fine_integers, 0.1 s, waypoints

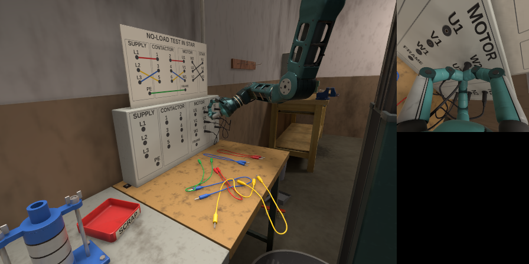R 550 -155 212, 94 -2 -34, 15 -87 47, 0, tips 0 -6 135, 5 3 135, -6 3 136. Base. Camera 46 667 381, 55 -79 -27, -82 -57 -4
54970,-15463,21163,22669,5781,15870,0,0,-609,13533,507,293,13545,-586,338,13588,0,0,0

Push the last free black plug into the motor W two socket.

54470,-15476,21110,22792,5877,15748,0,0,-1412,13474,1060,594,13339,-1037,639,13380,-31,0,-8
